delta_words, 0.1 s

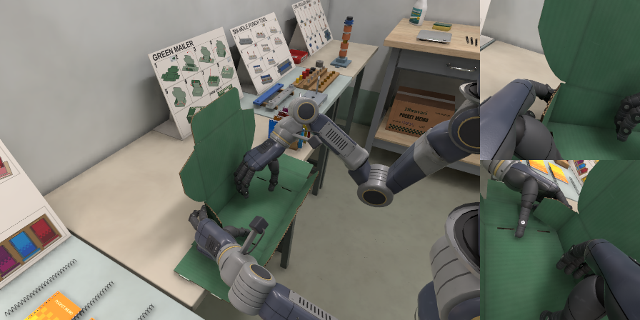R 51 559 636, -6 99 -12, -91 -10 -41, 62, tips 15 8 124, 21 85 126, 4 86 125, -13 86 122, -27 84 110. L -41 571 541, 18 46 87, 93 21 -30, 96, tips 9 20 119, 23 -99 126, 6 -106 125, -10 -40 66, -22 -38 60. Base. Camera 1402, 0 59 81, 100 0 0

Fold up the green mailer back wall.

R down 1 tipaway 0 open 1t500500500i500501499m500500500r500500500l499503499 L right 1 down 7 near 1 cw 1 tipleft 1 close 4t485493499i500503501m500501500r500501500l500499500
